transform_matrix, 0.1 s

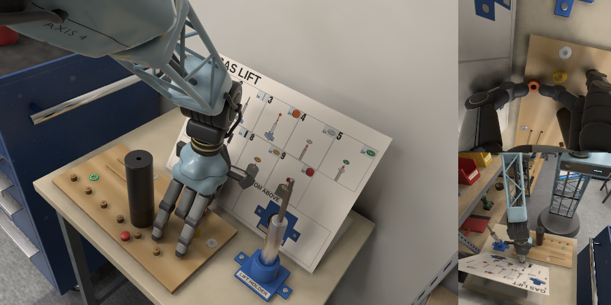R 779 -157 787, 0 1 -100, -97 -23 0, 16, tips 0 -22 158, 30 105 172, 0 17 160, -30 103 173. Camera 414 -522 1393, 58 49 -65, 71 -69 11
matrix: 0.231 -0.973 -0.004 0.779 -0.973 -0.231 0.005 -0.157 -0.006 0.002 -1.000 0.787; gripper: 0.016; thumb: 0.000 -0.022 0.158; index: 0.030 0.105 0.172; middle: 0.000 0.017 0.160; ring: -0.030 0.103 0.173

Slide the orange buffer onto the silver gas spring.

matrix: 0.231 -0.973 0.001 0.779 -0.973 -0.230 0.006 -0.157 -0.006 -0.002 -1.000 0.788; gripper: 0.002; thumb: 0.000 -0.017 0.156; index: 0.030 0.104 0.173; middle: 0.000 0.009 0.156; ring: -0.030 0.098 0.175
